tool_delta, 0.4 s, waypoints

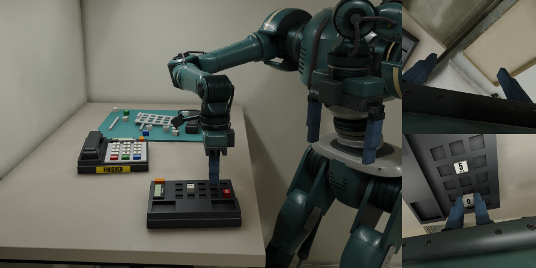R 33 433 986, 0 100 0, -6 0 100, 19. L 234 259 726, 0 100 0, 53 0 -85, 110. Base. Camera 497, 0 32 95, 100 -1 0

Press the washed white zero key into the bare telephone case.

R500501516500500500481
